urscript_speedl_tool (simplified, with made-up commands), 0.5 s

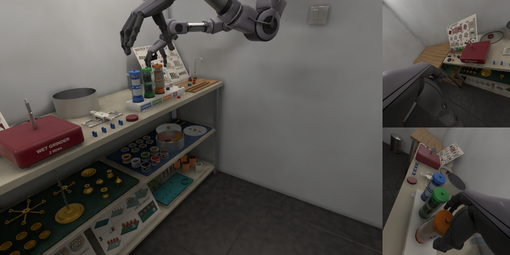R -197 235 1329, 0 100 2, -90 1 -43, 72, tips 15 3 124, 24 90 125, 5 90 125, -11 40 66, -27 38 59. L -112 68 652, 0 100 0, 94 0 35, 96, tips 15 12 123, 26 -105 124, 5 -106 125, -16 -106 122, -40 -102 103. Base. Camera 1252, -1 42 91, 100 3 0

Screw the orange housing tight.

right: speedl(in_tool([0.001, -0.001, 0.000, 0.00, 0.00, -1.87]), a=5)
right: rq_move(64)
right: set_thumb([0.000, 0.000, 0.000])
right: set_index([0.000, 0.000, 0.000])
right: set_middle([0.000, 0.000, 0.000])
right: set_ring([0.000, 0.000, 0.000])
right: set_little([0.000, 0.000, 0.000])
left: speedl(in_tool([0.000, 0.000, 0.000, 0.00, 0.00, 0.00]), a=5)
left: rq_move(0)
left: set_thumb([0.000, 0.000, 0.000])
left: set_index([0.000, 0.000, 0.000])
left: set_middle([0.000, 0.000, 0.000])
left: set_ring([0.000, 0.000, 0.000])
left: set_little([0.000, 0.000, 0.000])
set_base([0.000, 0.000, 0.000])
